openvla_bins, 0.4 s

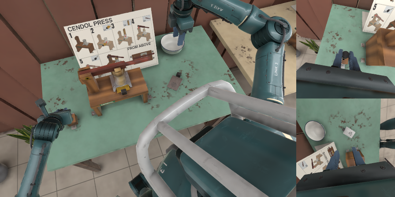R 122 -247 731, 3 45 89, 29 85 -44, 40. L -374 56 779, -21 -25 94, 97 -20 17, 20. Base. Camera 848, 0 -45 -89

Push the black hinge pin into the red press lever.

128 128 128 128 128 128 93 130 121 119 143 102 170 0 128 128 128
